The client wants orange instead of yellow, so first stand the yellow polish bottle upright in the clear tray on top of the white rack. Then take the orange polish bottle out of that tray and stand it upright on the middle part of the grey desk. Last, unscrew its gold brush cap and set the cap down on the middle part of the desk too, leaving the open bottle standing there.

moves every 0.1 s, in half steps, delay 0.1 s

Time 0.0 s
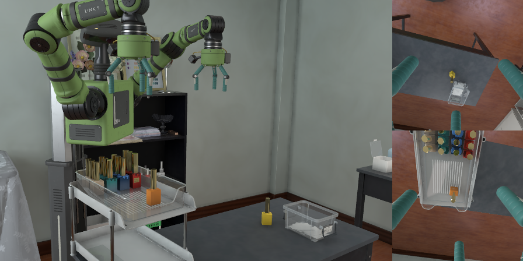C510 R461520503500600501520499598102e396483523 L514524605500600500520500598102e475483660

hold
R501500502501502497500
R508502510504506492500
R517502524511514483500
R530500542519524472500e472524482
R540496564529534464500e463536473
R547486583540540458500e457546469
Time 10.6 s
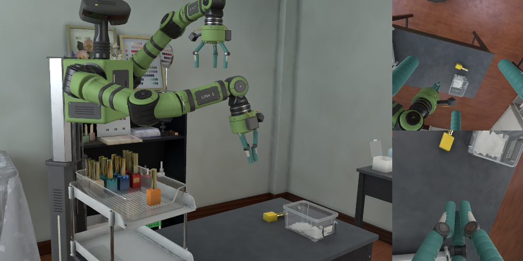C510 R544573548526597497596474488007e464533532 L514504605500600500520500598102e475463660

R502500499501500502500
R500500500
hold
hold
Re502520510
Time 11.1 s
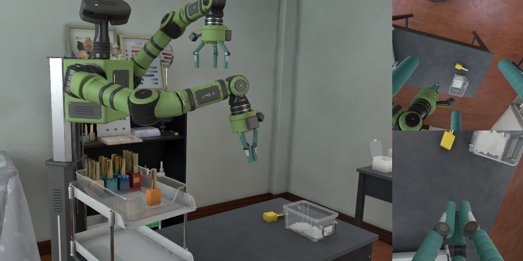C510 R544573548525597497596475488007e464532532 L514504605500600500520500598102e475463660

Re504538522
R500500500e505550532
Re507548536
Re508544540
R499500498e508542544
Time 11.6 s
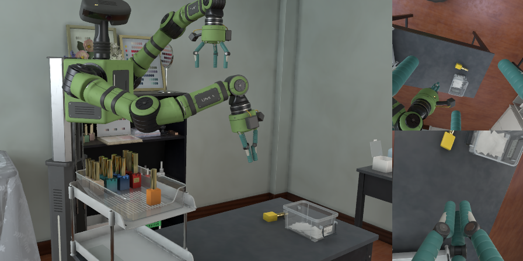C510 R544572548525597498596475488007e465539536 L514504605500600500520500598102e475463660

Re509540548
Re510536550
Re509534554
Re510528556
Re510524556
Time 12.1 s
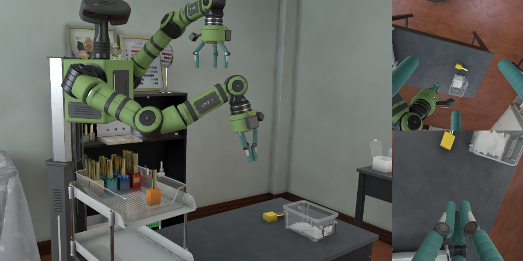C510 R544572548525597498596475488007e467547546 L514504605500600500520500598102e475463660

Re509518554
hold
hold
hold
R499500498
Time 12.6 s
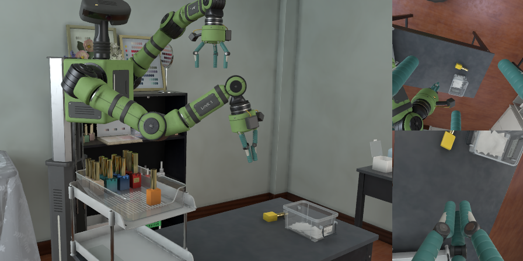C510 R544573548525597498596475488007e469550555 L514504605500600500520500598102e475463660

hold
hold
R514514510500496494505
R529528521500492487512
R548552538501484478500
R563566549501478474510
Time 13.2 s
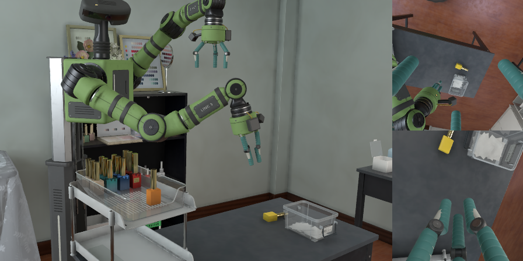C510 R547575550529596498595471491019e469551555 L514504605500600500520500598102e475463661

R574578558503474467500
R580584560502472465512
R574590558503470463500
R564594551501470463509
R547602540503474467500
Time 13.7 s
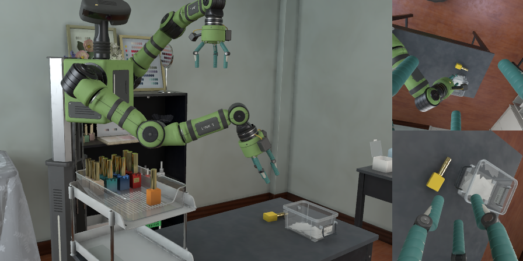C510 R562592561549587507587451507043e466558561 L514504605500600500520500598102e475463660

R532604529502478471503
R517592517501484478500
R507572508500488483500
R503542501
hold
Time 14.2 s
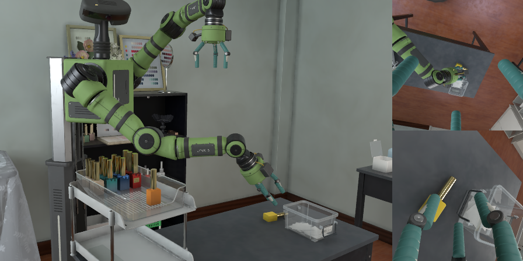C510 R567611566562577515575436518051e463563563 L514504605500600500520500598102e475463660

hold
hold
R500518500
R501536502500498500497
R501548502500496500500
